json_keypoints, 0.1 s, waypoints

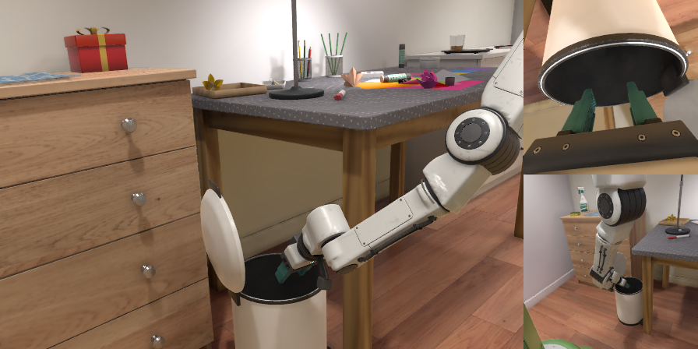R 584 492 375, 58 27 -76, -42 91 0, 49. Camera -389 649 919, 95 -10 -28, -12 -99 -5
{"arm": {"points": [513.9, 459.2, 467.2, 598.4, 461.0, 375.3, 569.3, 523.3, 375.5]}}

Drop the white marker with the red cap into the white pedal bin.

{"arm": {"points": [515.0, 465.3, 529.7, 599.2, 466.9, 437.5, 570.4, 529.5, 438.1]}}
